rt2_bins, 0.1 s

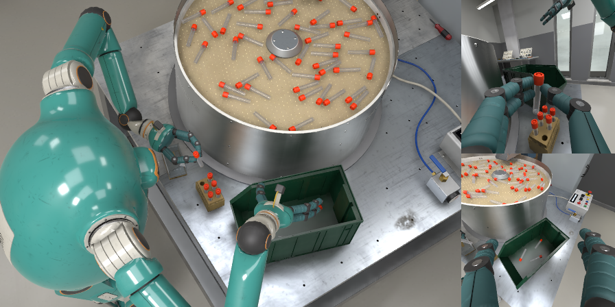R 459 -227 1106, 65 50 -57, 68 -71 15, 126, tips 0 -75 146, 12 74 147, -12 74 147. L 323 74 894, 58 -82 6, -80 -58 -15, 8, tips 0 12 146, 12 -14 147, -12 -12 147. Base. Camera 13 -798 2522, 22 45 -87, 93 -37 4

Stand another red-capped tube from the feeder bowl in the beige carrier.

0 128 128 128 128 128 128 0 128 128 128 128 128 128 128 128 128 130 124 119 127 141 142 255 128 128 128 128 128 128 128 128 128 128 128 128
